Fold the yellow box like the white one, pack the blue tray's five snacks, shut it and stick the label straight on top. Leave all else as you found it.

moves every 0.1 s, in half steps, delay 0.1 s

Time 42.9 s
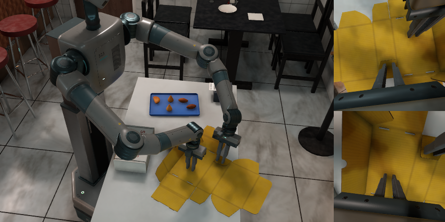C542 R532845515500600500585500448019e464751472 L569842523487597480416500554019e552738609

L500472500
L500436500
L500408500e518436519
L503406503501500501540
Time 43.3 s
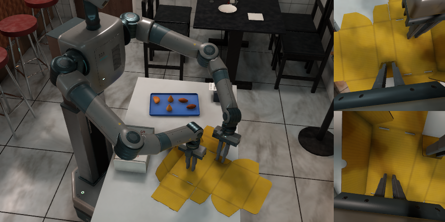C542 R532845515500600500585500448019e464751472 L569834523488597481416500554019e553733609

L511428517513500502540
L517458533527502505540
L525482550541504508540
L527496557548504510540
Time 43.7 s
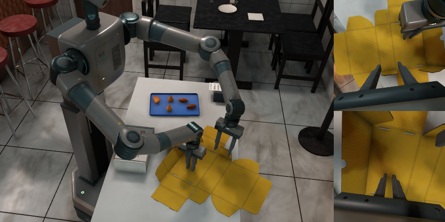C542 R532845515500600500585500448019e464751472 L571824526487599490416494554074e554727609

L518518551539502507538
L506540538525502504500
L498548524
L497544514
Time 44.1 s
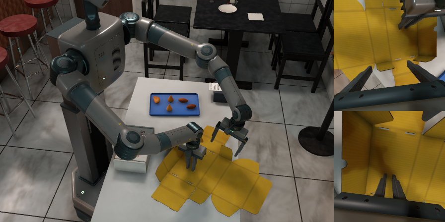C542 R532845515500600500585500448019e464751472 L574828534482598510417480553127e549730598

hold
L499512501
hold
hold
